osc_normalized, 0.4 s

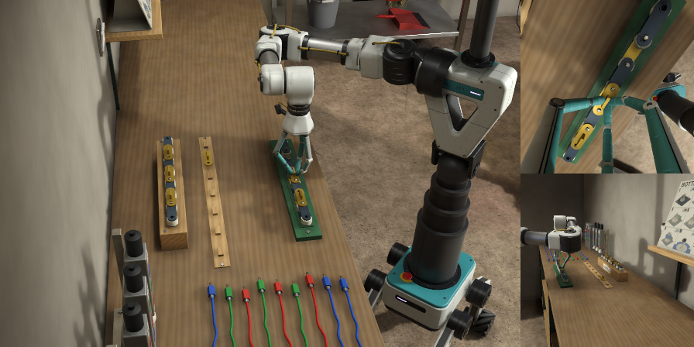R 397 -327 59, 1 0 -100, -72 69 -1, 1, tips 0 -11 198, 4 3 198, -4 3 198. Base. Camera 1627 475 1185, -63 -48 -61, -60 80 0

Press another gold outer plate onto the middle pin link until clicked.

[0.003, -0.002, 0.029, 0.000, 0.000, 0.000, 0.95, 0.000, -0.094, 0.030, 0.116, 0.076, 0.055, -0.118, 0.075, 0.057, 0.000, 0.000, 0.000]
